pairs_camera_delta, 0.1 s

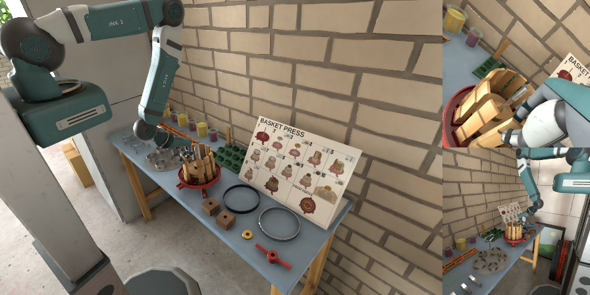R -147 50 941, 11 80 59, 79 -43 44, 0, tips 15 36 124, 16 54 125, 7 45 63. Base. Camera 1535, -7 -83 -55

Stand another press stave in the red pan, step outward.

position x=-2 y=+2 z=+3 rotation rx=+0.0 ry=-0.4 rz=-0.3 thumb thumb_x=+1 thumb_y=+8 thumb_z=-2 index index_x=+1 index_y=-8 index_z=-3 middle middle_x=+0 middle_y=-1 middle_z=+1 | base forward=+0 left=+0 turn_left=+0.0
